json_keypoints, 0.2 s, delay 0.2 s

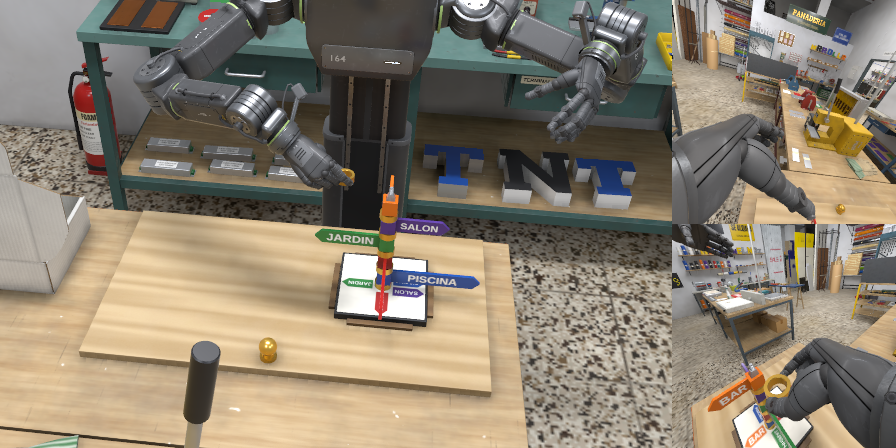R 497 -12 303, -38 60 -70, 85 53 0, 18, tips 13 17 104, 12 57 105, 6 37 53, -8 35 47, -18 35 43. L 545 301 496, 24 -80 -55, -96 -28 0, 81, tips 13 10 103, 18 -89 104, 3 -89 105, -11 -90 102, -24 -88 86. Base. Camera 1658 74 1154, -77 -6 -64, -11 99 3
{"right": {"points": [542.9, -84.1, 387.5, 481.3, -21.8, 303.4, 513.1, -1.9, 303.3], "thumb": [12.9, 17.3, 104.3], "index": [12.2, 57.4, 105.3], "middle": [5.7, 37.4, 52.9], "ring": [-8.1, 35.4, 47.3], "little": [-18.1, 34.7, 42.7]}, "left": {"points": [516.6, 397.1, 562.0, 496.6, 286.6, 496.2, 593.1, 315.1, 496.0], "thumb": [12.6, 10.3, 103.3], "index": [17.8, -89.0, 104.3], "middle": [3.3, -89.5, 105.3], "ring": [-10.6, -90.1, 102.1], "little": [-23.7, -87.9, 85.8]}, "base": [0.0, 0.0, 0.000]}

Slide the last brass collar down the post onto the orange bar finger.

{"right": {"points": [548.9, 6.9, 387.4, 485.5, 65.7, 303.5, 502.5, 80.0, 303.6], "thumb": [14.1, 35.2, 100.2], "index": [15.0, 39.7, 100.2], "middle": [5.7, 37.5, 52.8], "ring": [-8.2, 35.6, 47.1], "little": [-17.9, 34.7, 42.7]}, "left": {"points": [516.6, 398.2, 561.8, 496.6, 287.8, 496.0, 593.1, 316.1, 495.9]}, "base": [0.1, 0.1, 0.000]}
